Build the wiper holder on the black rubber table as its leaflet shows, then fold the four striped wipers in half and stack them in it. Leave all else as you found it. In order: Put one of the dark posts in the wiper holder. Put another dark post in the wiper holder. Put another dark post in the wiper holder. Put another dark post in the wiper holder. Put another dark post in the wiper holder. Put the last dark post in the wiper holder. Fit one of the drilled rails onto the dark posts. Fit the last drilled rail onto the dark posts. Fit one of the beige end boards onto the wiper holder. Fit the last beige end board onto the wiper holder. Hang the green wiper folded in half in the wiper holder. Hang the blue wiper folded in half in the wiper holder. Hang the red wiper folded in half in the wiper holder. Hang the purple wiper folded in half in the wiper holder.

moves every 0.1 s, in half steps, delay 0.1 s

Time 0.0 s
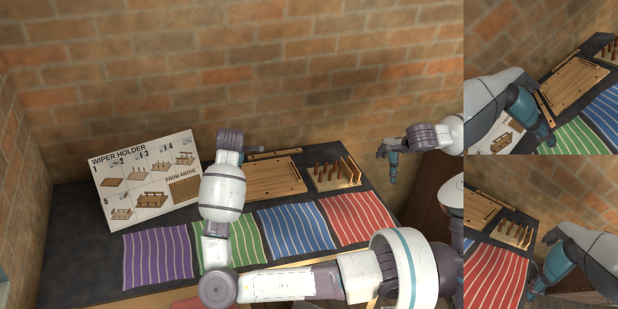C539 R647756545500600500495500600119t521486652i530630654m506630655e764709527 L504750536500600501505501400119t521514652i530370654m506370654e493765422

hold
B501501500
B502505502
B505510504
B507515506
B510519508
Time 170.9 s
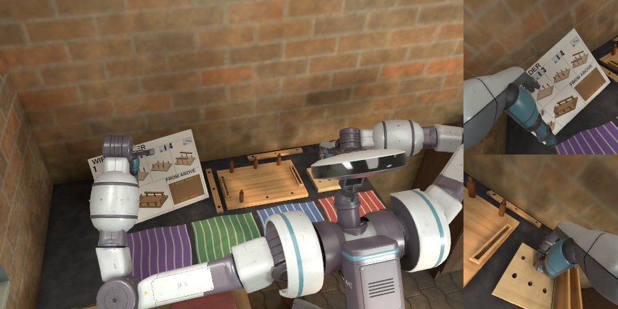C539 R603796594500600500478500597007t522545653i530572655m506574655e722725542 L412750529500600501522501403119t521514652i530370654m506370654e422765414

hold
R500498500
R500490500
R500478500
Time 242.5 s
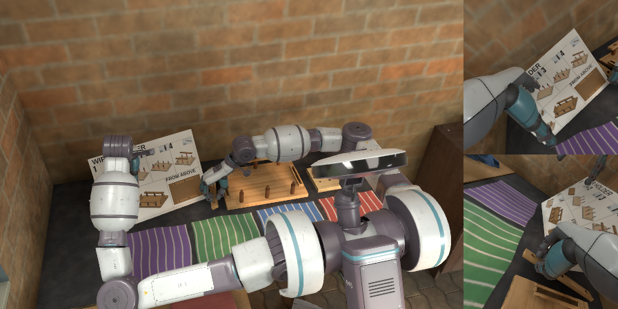C539 R482799549497600500401497487008t522545652i530575655m506571652e622745572 L412750529500600501522501403119t521514652i530370654m506370654e422765414

R506498493t502516495m500496499
R507496487t501509497m500497499
R505496481i499493498e502490500
R503496480t499490504i500504503m500502503
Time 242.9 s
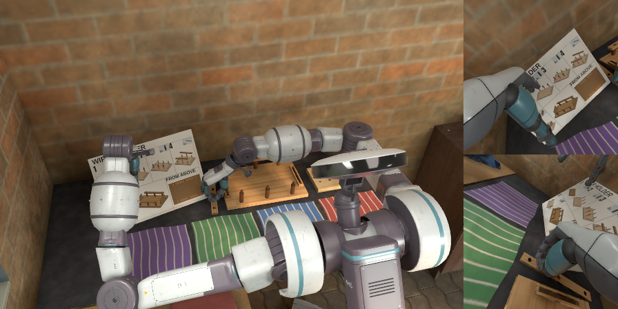C539 R483799547497600499401497486000t522554649i530567652m506567652e623745573 L412750529500600501522501403119t521514652i530370654m506370654e422765414

Rt499493504i500502502m500500503
R501502496t499495503i500500501
Rt500501501i500496500m500496500
Rt500496500i500503500m500505500
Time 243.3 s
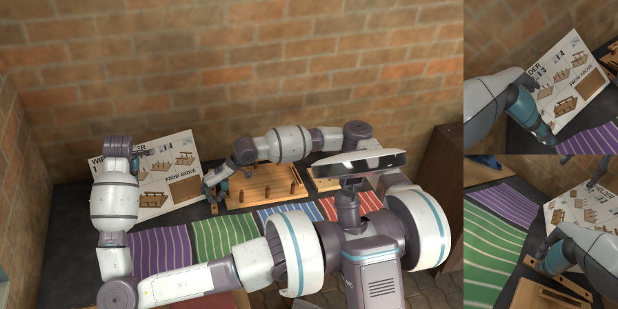C539 R483798545497600499401497486001t521547653i530569654m506568655e623744573 L412750529500600501522501403119t521514652i530370654m506370654e422765414

R498502500t500492500i500508500m500509500
R498504500500502500500t500489500i500512500m500513500
R498506501500504498500t500488500i500512500m500512500
R498508501500504498500t500488500i500512500m500512500
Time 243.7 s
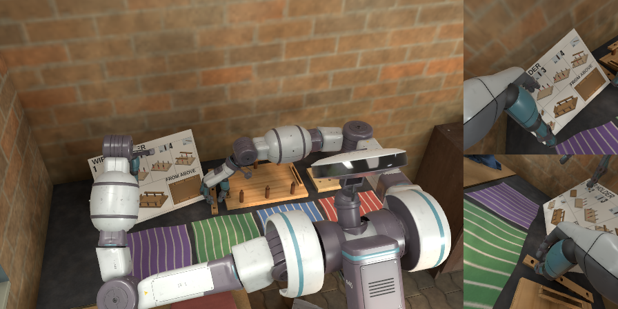C539 R483799545497600499401497487017t521539653i530577654m506577654e623744572 L412750529500600501522501403119t521514652i530370654m506370654e422765414

R495508503501504496500
R496510501500504498500
R496508501500504498500
R498508501
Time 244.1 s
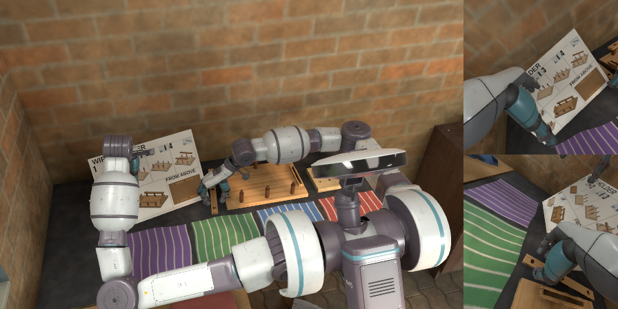C539 R482801546499600500400499490037t521530653i530587654m506587654e621744572 L412750529500600501522501403119t521514652i530370654m506370654e422765414

R498506501
R498506501
hold
hold
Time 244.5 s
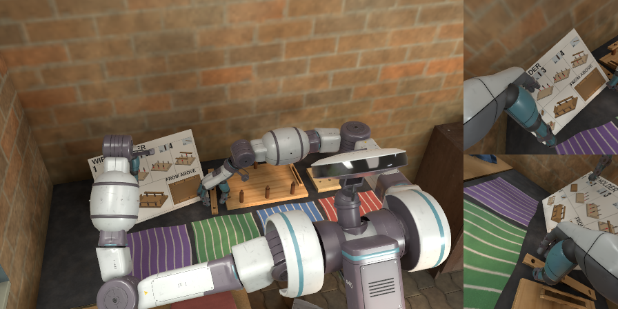C539 R482802546500600500400500491037t521529653i530587654m506587654e621744572 L412750529500600501522501403119t521514652i530370654m506370654e422765414

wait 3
R500504500
R500506500
R500510500
R500510500502500500500
R500512498
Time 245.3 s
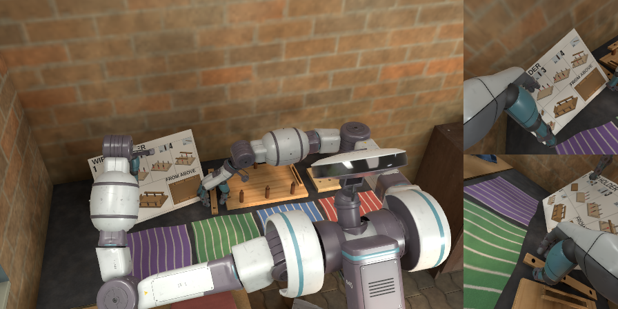C539 R482803546500600500400500491037t521529653i530587654m506587654e621745572 L412750529500600501522501403119t521514652i530370654m506370654e422765414

R500510498
R500510500
R500510502
R500512500
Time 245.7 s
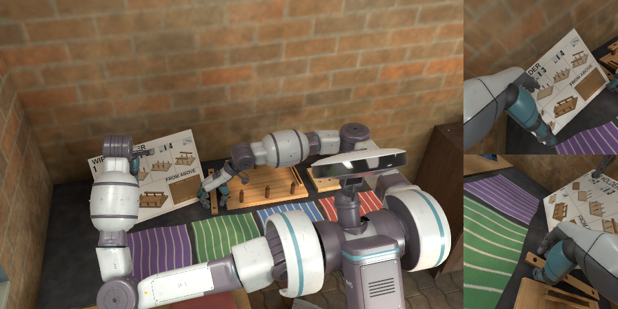C539 R482805546500600500400500491037t521529653i530587654m506587654e621746572 L412750529500600501522501403119t521514652i530370654m506370654e422765414

R500512500
R500510500
R500506500
R500504500
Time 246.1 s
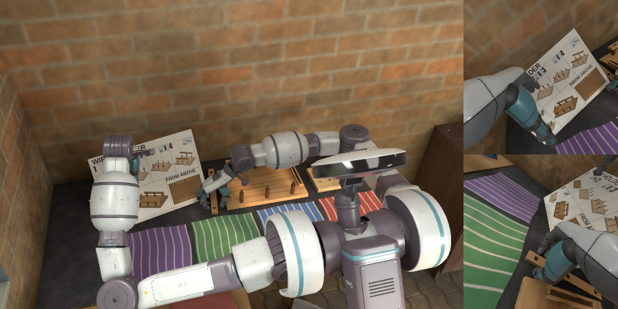C539 R482807546500600500400500491037t521529653i530587654m506587654e620748572 L412750529500600501522501403119t521514652i530370654m506370654e422765414

R500500500
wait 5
Rt500503500i500498500m500497500
Rt500504500i500496500m500495500
hold
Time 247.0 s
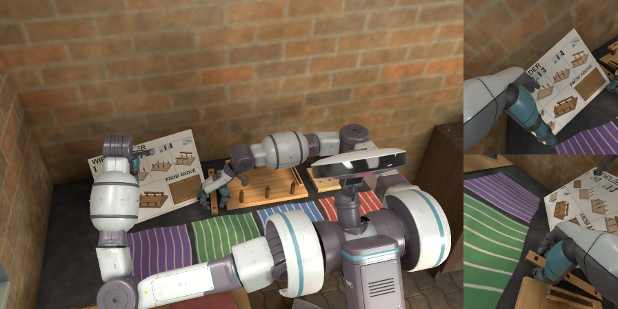C539 R482807546500600501400500491036t521530653i530586654m506586654e620748572 L412750529500600501522501403119t521514652i530370654m506370654e422765414

Rt500504500i500496500m500495500
Ri500496500m500495500
Rt500503500m500495500
Rt500503500i500496500m500495500
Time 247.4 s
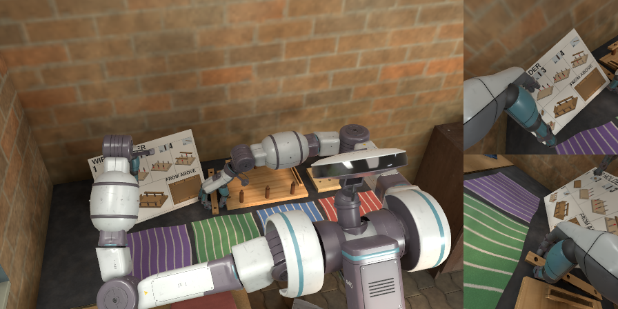C539 R482807546500600501400500491026t521534653i530581654m506580655e620748572 L412750529500600501522501403119t521514652i530370654m506370654e422765414

Rt500504500i500496500m500500499
R500502500t500499500m500501499
R500504500t500501500i500501500m500499499
R500506500t501506499i500498500m500496500
Rt501511497i500495498m500494499
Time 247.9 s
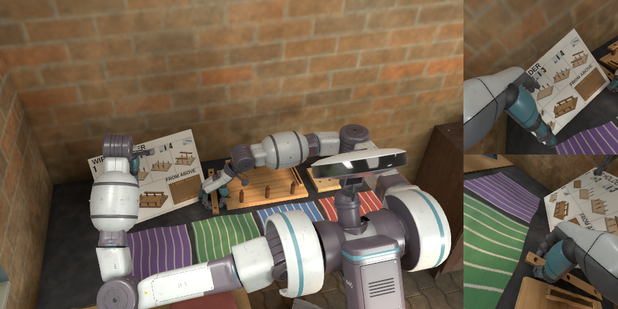C539 R482807546500600501400500491024t521534653i530578655m506579654e620748572 L412750529500600501522501403119t521514652i530370654m506370654e422765414

Rt501515496i500491497m500494498
hold
hold
hold
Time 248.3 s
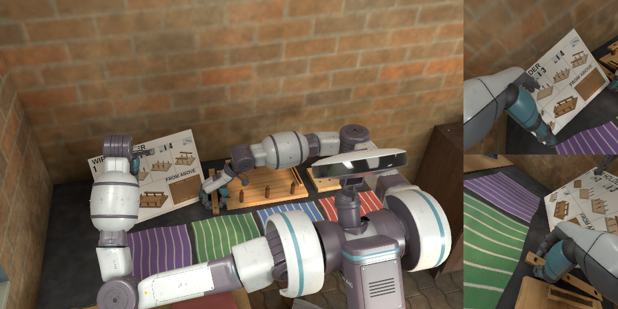C539 R482807546500600501400500491021t521535653i530577654m506577654e620748572 L412750529500600501522501403119t521514652i530370654m506370654e422765414

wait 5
R498506500
hold
hold
hold
hold
R500504500
R500502500498500501500
R500500502
R498498501496500501500
R498496501
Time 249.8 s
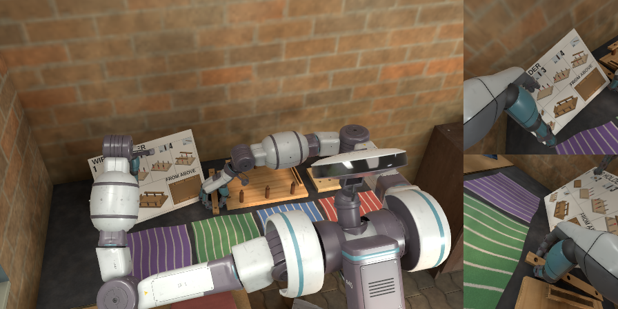C539 R482807546500600500400500491021t521535653i530577654m506577654e621748572 L412750529500600501522501403119t521514652i530370654m506370654e422765414

R500494500496500501500
R500492500496500501500
R500492500
R500494502498500500500
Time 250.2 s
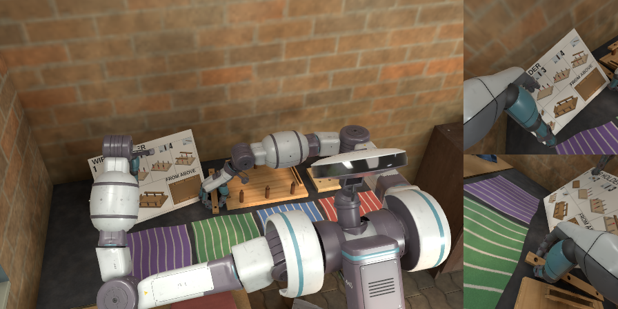C539 R482806546499600497400499491021t521535653i530577654m506577654e621749572 L412750529500600501522501403119t521514652i530370654m506370654e422765414

R500496500498500500500
R500498500
hold
hold
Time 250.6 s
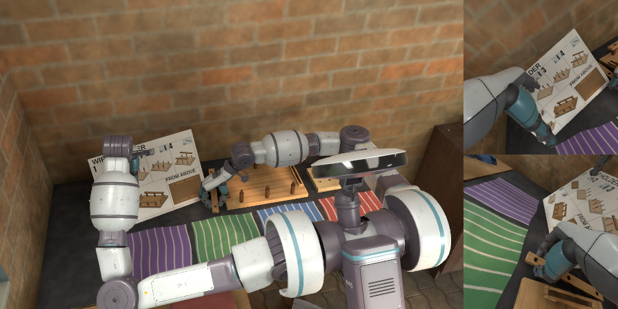C539 R482805546500600496400499491021t521535653i530577654m506577654e621749572 L412750529500600501522501403119t521514652i530370654m506370654e422765414

R500498498
R501496494
R501496488
R502496484
R503498478
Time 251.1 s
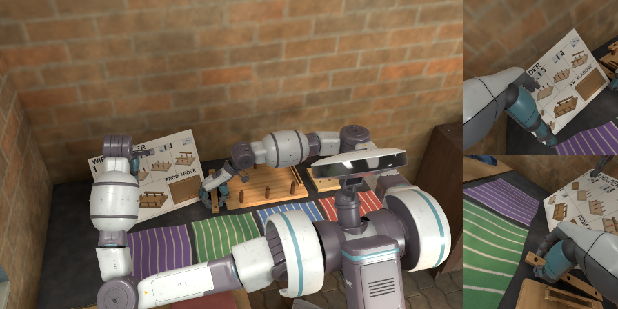C539 R482805545499600496400499491021t521535653i530577654m506577654e621749572 L412750529500600501522501403119t521514652i530370654m506370654e422765414

R502498472
R504500466e496496499
R503500462e494494499
R503500462e494492501
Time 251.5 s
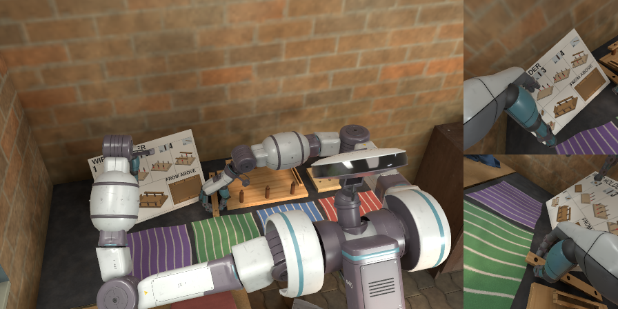C539 R483805539500600496400499491021t521535653i530577654m506577654e621748572 L412750529500600501522501403119t521514652i530370654m506370654e422765414

R503500460
R503500462i499494498m501494498
R504498464
R503502470
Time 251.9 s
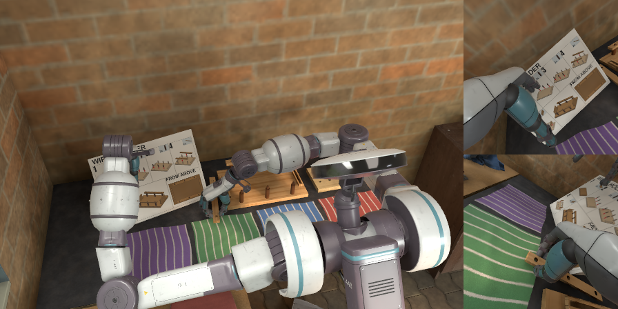C539 R483805531499600496400499491021t521536653i530577654m506577654e619747572 L412750529500600501522501403119t521514652i530370654m506370654e422765414

R503504476498498500500
R502506482
R501506488
R500506492
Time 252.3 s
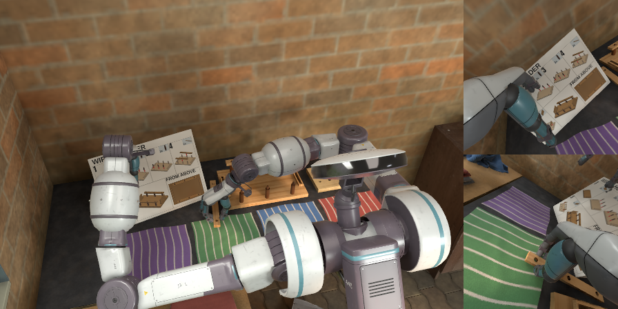C539 R484805526500600495401499490021t521536653i529577654m506577654e618748572 L412750529500600501522501403119t521514652i530370654m506370654e422765414

R501506496
hold
R500502500
hold
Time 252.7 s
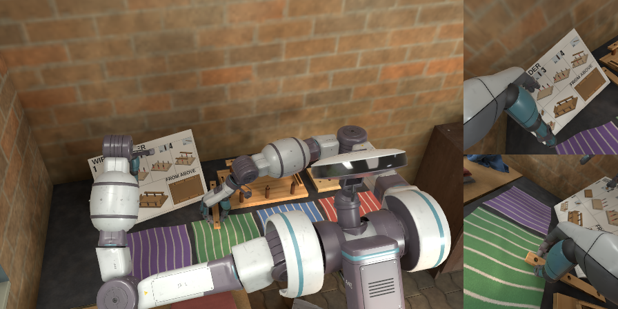C539 R484806526500600495401499490021t521536653i529577654m506577654e618749571 L412750529500600501522501403119t521514652i530370654m506370654e422765414

hold
Rt501507498i500497499m500497499
Rt499500500i500499500m500499500
Rt500499500i500501500m500501500
hold
Rt500499500i500501500m500501500
Ri500502500m500502500
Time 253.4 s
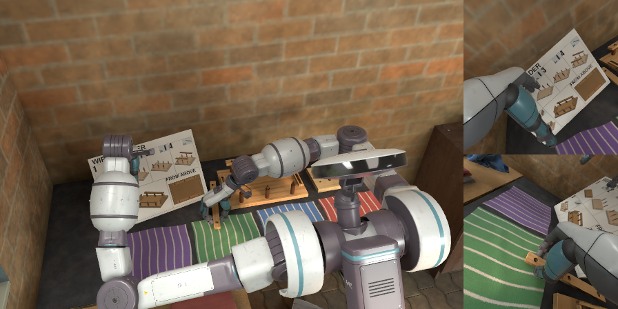C539 R484806526500600495401499490024t521534653i529578654m506578654e618749571 L412750529500600501522501403119t521514652i530370654m506370654e422765414

Rt500495500i500505500m500506500
Rt500494500i500507500m500509500
R500502500t500495500i500507500
Rt500498500
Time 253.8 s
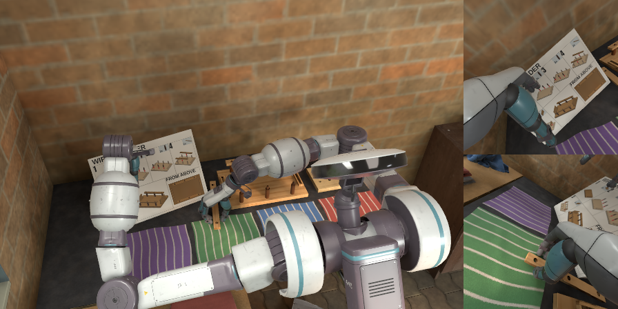C539 R484806526500600495401499490033t521530653i529583654m506584654e618749571 L412750529500600501522501403119t521514652i530370654m506370654e422765414

Ri500502501
hold
hold
R500498500
hold
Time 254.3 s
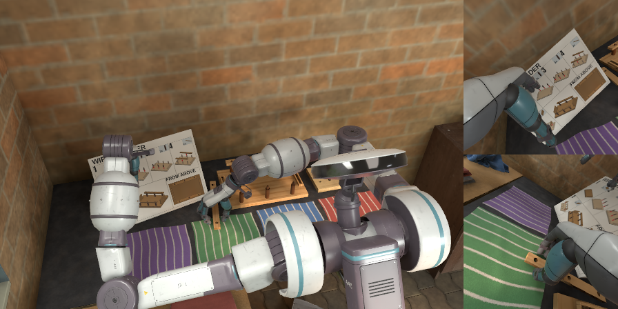C539 R484807526500600495401499490039t521528653i529587655m506588654e618749571 L412750529500600501522501403119t521514652i530370654m506370654e422765414

hold
Ri500501500
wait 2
R499496504
R500490508
R500488518502502500500e504484501
R498490528
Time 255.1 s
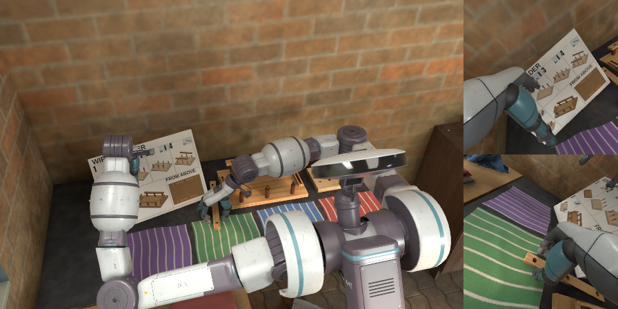C539 R484806526500600495401499490040t521528653i529588655m506588654e618749572 L412750529500600501522501403119t521514652i530370654m506370654e422765414

R497494538502500500500
R498500545502500500500
R497500547504500499500
R497500547
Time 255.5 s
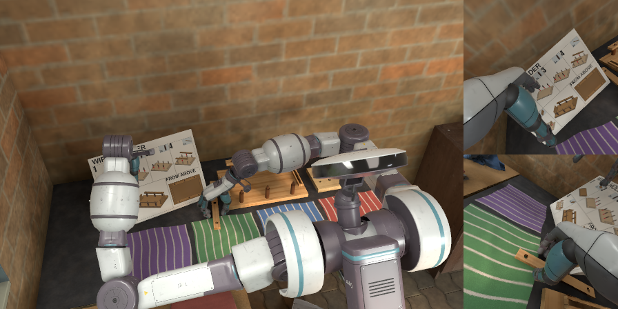C539 R484804533499600497400499490040t521528653i529588655m506588654e620747572 L412750529500600501522501403119t521514652i530370654m506370654e422765414

R497498547504500501500e506492501
R497500547504502501500
R496502542
R498506534
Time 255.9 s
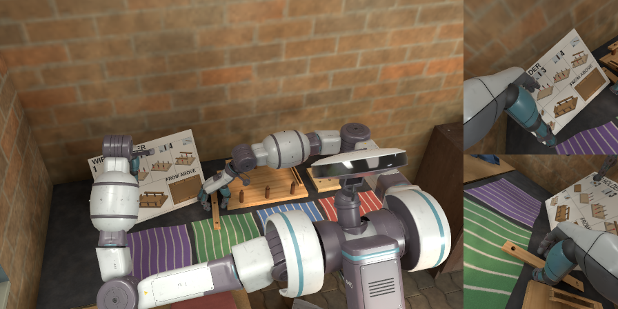C539 R483804543499600499400499491040t521528653i529588655m506588654e621746572 L412750529500600501522501403119t521514652i530370654m506370654e422765414

R498508524502500500500
R498508516
R501506506
hold
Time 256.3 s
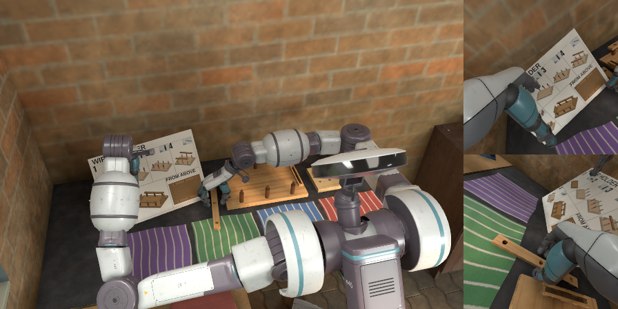C539 R482806548499600500400499491040t521528653i529588655m506588654e621747572 L412750529500600501522501403119t521514652i530370654m506370654e422765414

R500502500
R500502500
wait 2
Rt501499501
R500504500
R500506500
R500508500t500498500
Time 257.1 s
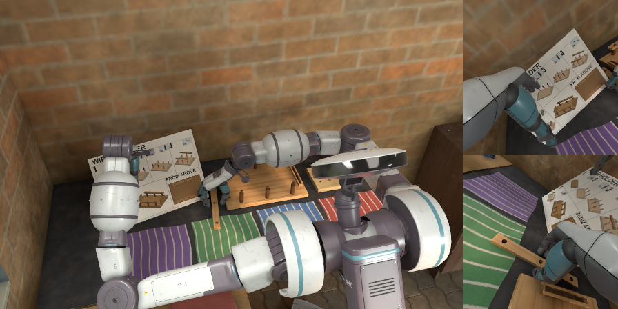C539 R482806549499600500400500491039t521529653i529588655m506588654e621748572 L412750529500600501522501403119t521514652i530370654m506370654e422765414

R502508500
R502510500498498500500
R502510500
R500498500500500500500t500495500
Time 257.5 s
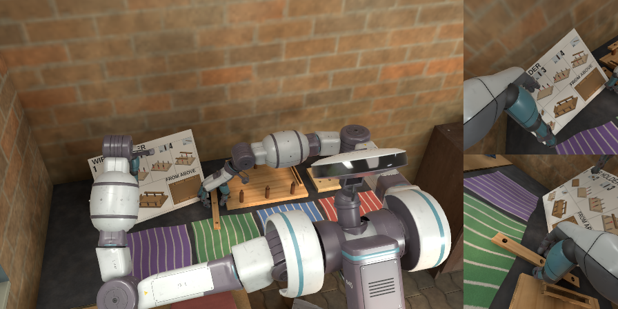C539 R482807549500600500400500491037t522531653i529588655m506588654e621748572 L412750529500600501522501403119t521514652i530370654m506370654e422765414

hold
hold
Rt499495501
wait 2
Rt499495501
hold
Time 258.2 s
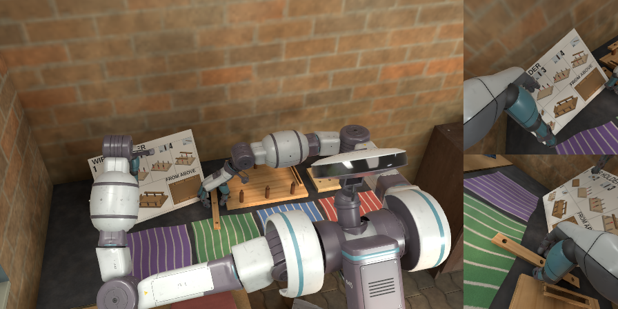C539 R482807548500600500400500491039t522529653i529588655m506588654e621748572 L412750529500600501522501403119t521514652i530370654m506370654e422765414

R500502502t499495500
hold
R500504500t499495500
R500506500
hold
R501506502
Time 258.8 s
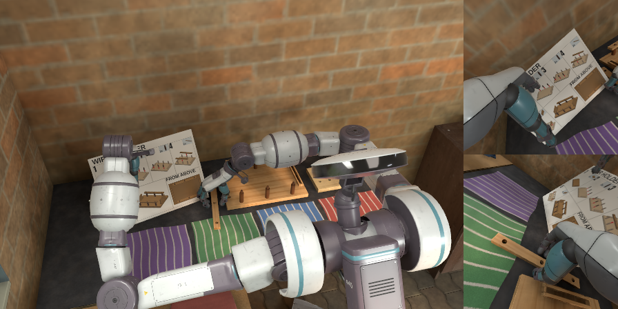C539 R482807548500600500400500491040t521528653i529588655m506588654e621748572 L412750529500600501522501403119t521514652i530370654m506370654e422765414

hold
hold
R500500500
hold
Ri501500499
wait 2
Rt499497500
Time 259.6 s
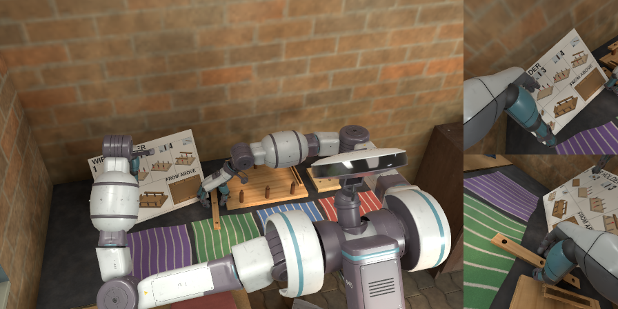C539 R482807548500600500400500491040t521527653i530588654m506588654e620749572 L412750529500600501522501403119t521514652i530370654m506370654e422765414

R501500502t500502500i500499501m500497500
Rt500505500i499497501m500495500
hold
Rt500505500i500495500m500495500
R500502500t500504500i500494500m500495500
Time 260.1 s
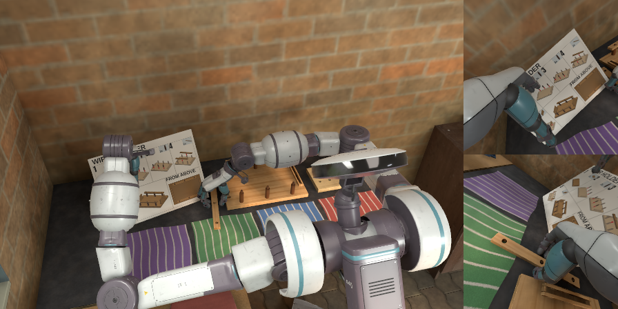C539 R482807549500600500400500491033t521531653i530586655m506584654e621749572 L412750529500600501522501403119t521514652i530370654m506370654e422765414

Rt500504500i500494500m500495500
R500504500t500504500i500494500m500495500
Rt500505500i500494500m500495500
Rt500501500i500494500m499500500
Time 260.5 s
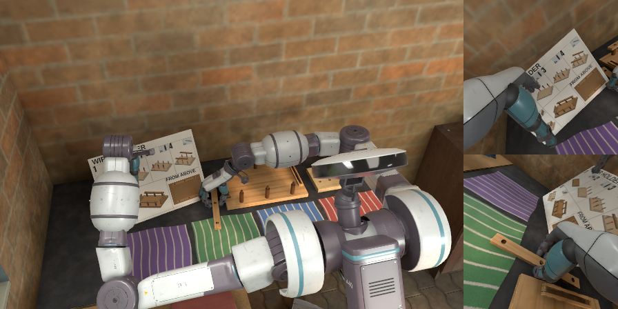C539 R482807549500600500400500491025t521534654i530579655m506579655e621749572 L412750529500600501522501403119t521514652i530370654m506370654e422765414

Rt500503499i500498499m500499499
R500506500t501509498i500495498m500497499
Rt501515496i500493497m500495498
Rt501517496i500491497
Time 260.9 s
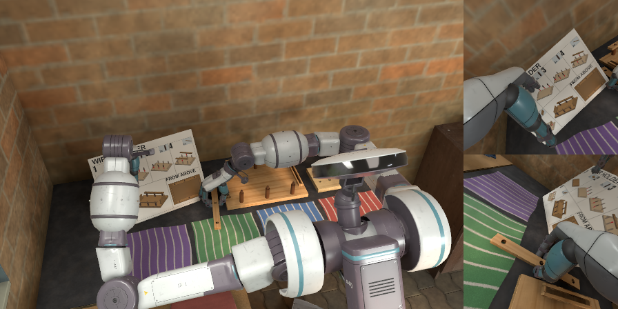C539 R482807549500600500400500491023t521534654i530577655m506578654e621749572 L412750529500600501522501403119t521514652i530370654m506370654e422765414

Rm500495498
R500504500
hold
R502506500
hold
R500504500
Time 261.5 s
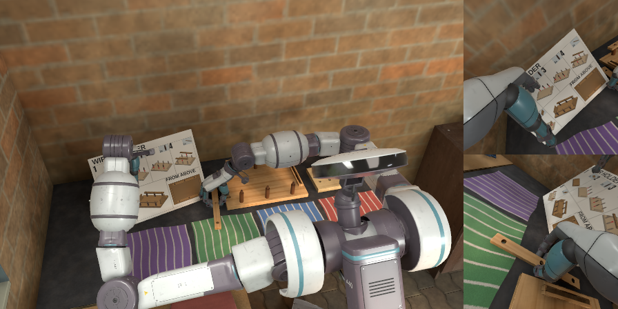C539 R482807549500600500400500491021t521535653i530576654m506577654e621749572 L412750529500600501522501403119t521514652i530370654m506370654e422765414

hold
R500506500
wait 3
R500504502
R500502502
R500498500
R500496500
R500490500
R502488500
R502484500
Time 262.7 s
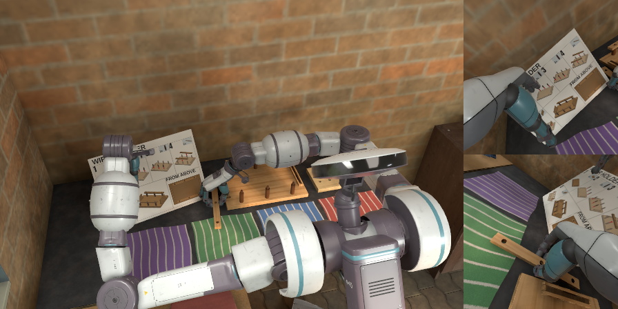C539 R482807549500600500400500491021t521535653i530576654m506577654e621749572 L412750529500600501522501403119t521514652i530370654m506370654e422765414

R502484500
R500480500
R502480500
R502480500
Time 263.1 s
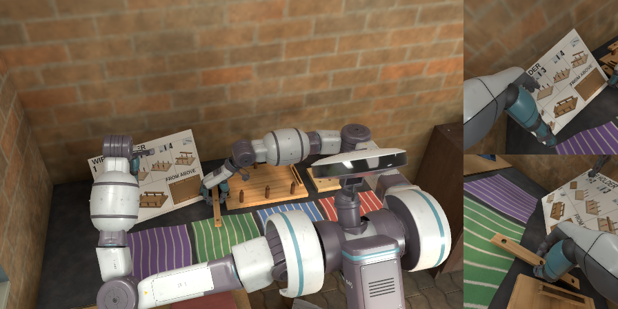C539 R483803549500600500400500491021t521535653i530576654m506577654e622747572 L412750529500600501522501403119t521514652i530370654m506370654e422765414

R502482500
R500488500
hold
hold
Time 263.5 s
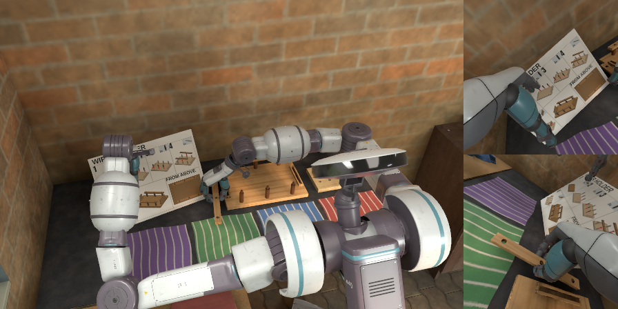C539 R483800549500600500400500491021t521535653i530576654m506577654e622746572 L412750529500600501522501403119t521514652i530370654m506370654e422765414

R500492500
R502482500
R504470501500502500500e506478501
R506462499e508472502
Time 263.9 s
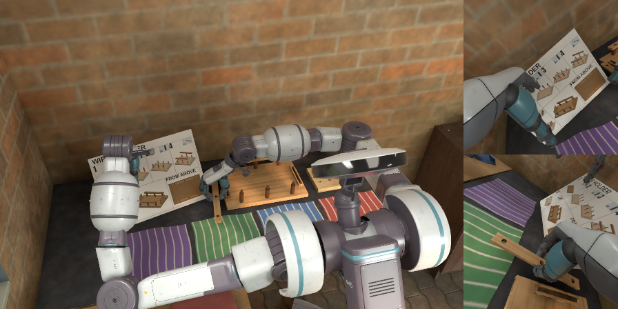C539 R483798549500600500400500491021t521535653i530576654m506577654e622745572 L412750529500600501522501403119t521514652i530370654m506370654e422765414

R506454499500504500500e508470502
R506450499e510472502
R508450500500504500500e510470502
R513454499500504500500e510472502
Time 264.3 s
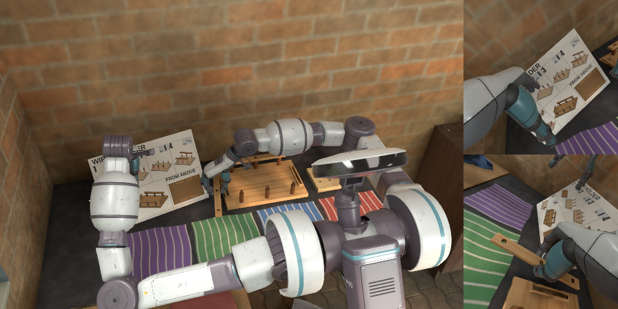C539 R485788549499600500400499493021t521535653i530576654m506577654e623739573 L412750529500600501522501403119t521514652i530370654m506370654e422765414

R518464500500512500500e520474503
R526472504498520500500e528472502
R534482506498526500500
R538492505500530500500
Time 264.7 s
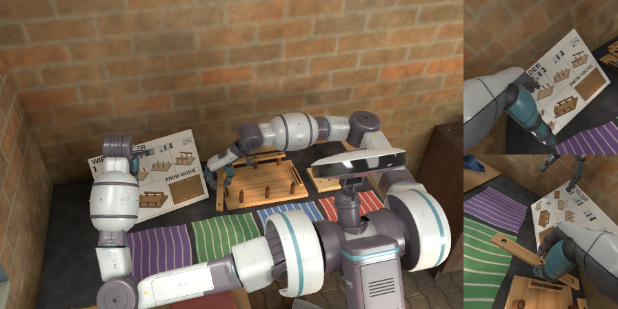C539 R489781549499600499400499503021t521535653i530576654m506577654e627733573 L412750529500600501522501403119t521514652i530370654m506370654e422765414

R540498503500532500500
R540498505500532500500
R540498505500532500500
R540498505500532498500
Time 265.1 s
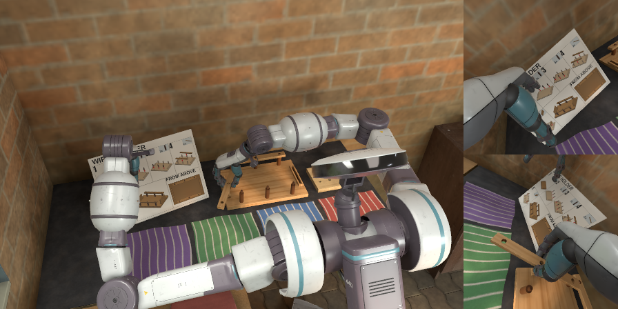C539 R497781550499600500403499525021t521535653i530576654m506577654e634730574 L412750529500600501522501403119t521514652i530370654m506370654e422765414

R542498506500532498500e527484500
R542498506500532498500e527482500
R542500506500532500500e525482498
R542500506500532500500
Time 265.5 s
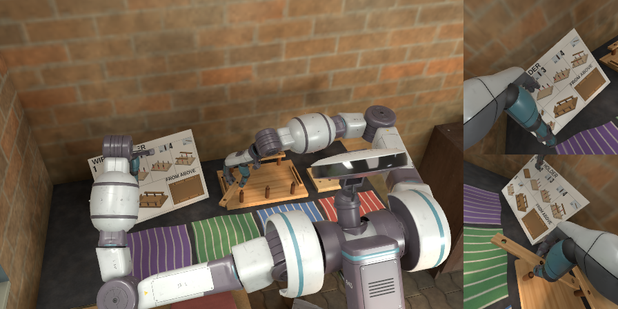C539 R505781551499600500411499546021t521535653i530576654m506577654e640728574 L412750529500600501522501403119t521514652i530370654m506370654e422765414

R542498506500534498500
R540502503500534498500
R540498505500532498500
R539498507500532498500
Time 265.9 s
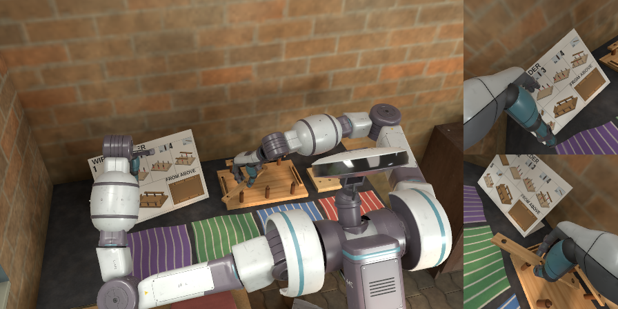C539 R515780553499600500427499568021t521535653i530576654m506577654e645725573 L412750529500600501522501403119t521514652i530370654m506370654e422765414

R542498506500532498500e513484499
R540498503500532498500
R540498505500532498500
R539498507500532498500
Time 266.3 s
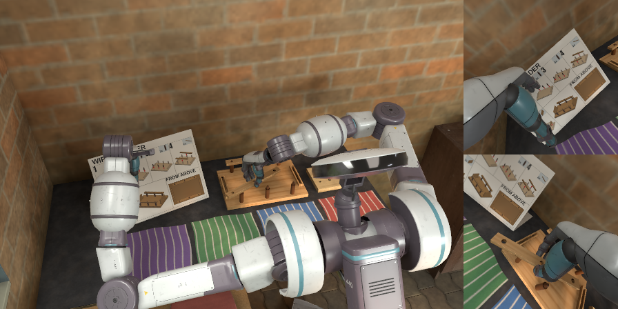C539 R522780554499600500441500581021t521535653i530576654m506577654e648724573 L412750529500600501522501403119t521514652i530370654m506370654e422765414

R542500506500532500500
R542500506500532498500e506492499
R540502505500532498500e504490499
R534504504500532498500e500492500
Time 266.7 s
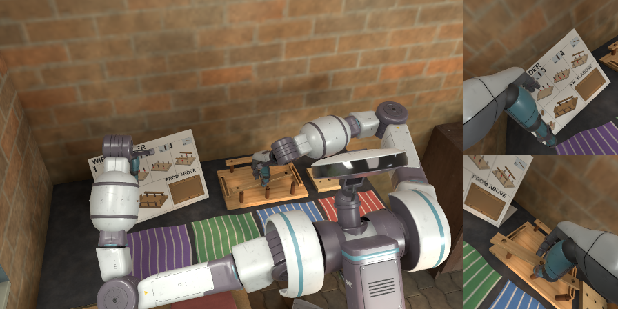C539 R531780555499600500461499592021t521535653i530576654m506577654e650723573 L412750529500600501522501403119t521514652i530370654m506370654e422765414

R528508502500526498500e496496499
R522516501500518498500t502515496e498506501
R514514503500510498500e498502500
R508512502
